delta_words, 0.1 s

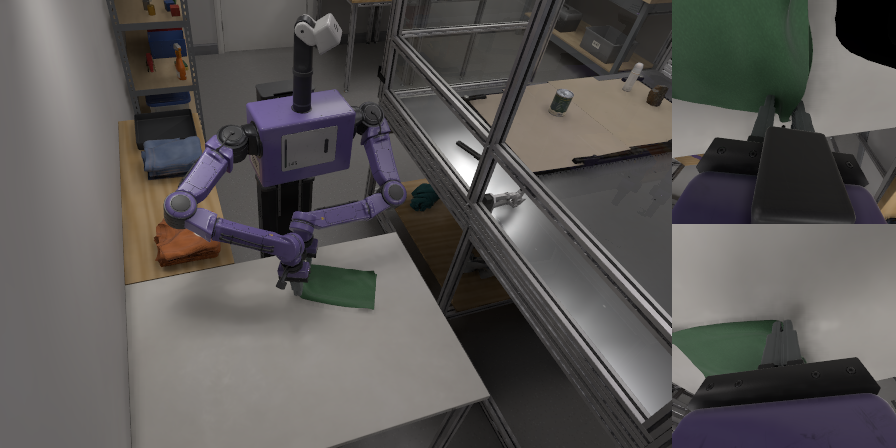R -30 1292 984, 15 99 -3, -98 16 15, 2. L -18 1315 1114, 4 100 0, -99 4 12, 27. Base. Camera 1329, 5 70 71, 100 -7 0

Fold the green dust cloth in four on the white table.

R right 0 tipaway 0 open 3 L right 5 down 1 tipright 1 close 5 B500500500
